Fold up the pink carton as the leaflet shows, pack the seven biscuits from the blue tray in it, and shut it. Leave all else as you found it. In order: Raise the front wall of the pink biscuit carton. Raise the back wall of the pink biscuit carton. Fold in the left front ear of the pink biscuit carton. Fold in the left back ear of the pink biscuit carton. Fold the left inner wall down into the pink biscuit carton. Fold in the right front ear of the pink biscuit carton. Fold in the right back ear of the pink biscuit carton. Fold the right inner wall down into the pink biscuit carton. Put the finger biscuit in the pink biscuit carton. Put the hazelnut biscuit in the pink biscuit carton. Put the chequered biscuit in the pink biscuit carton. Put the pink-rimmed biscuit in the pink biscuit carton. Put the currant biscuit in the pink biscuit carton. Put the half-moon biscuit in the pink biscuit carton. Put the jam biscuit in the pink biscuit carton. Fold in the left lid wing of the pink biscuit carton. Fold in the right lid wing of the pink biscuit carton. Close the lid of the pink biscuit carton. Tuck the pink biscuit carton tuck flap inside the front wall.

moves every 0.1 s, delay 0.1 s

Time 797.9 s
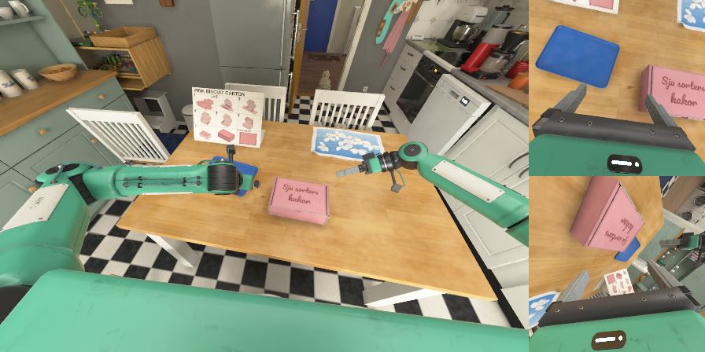C549 R570628367420557519444442440110e648588270 L478632361513578561598500479110e378591321 E506549

hold
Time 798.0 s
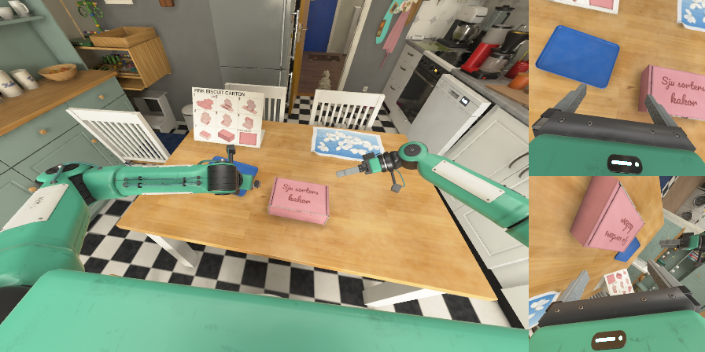C549 R570628367420557519444442440110e648588270 L478632361513578561598500479110e378591321 E506549

done
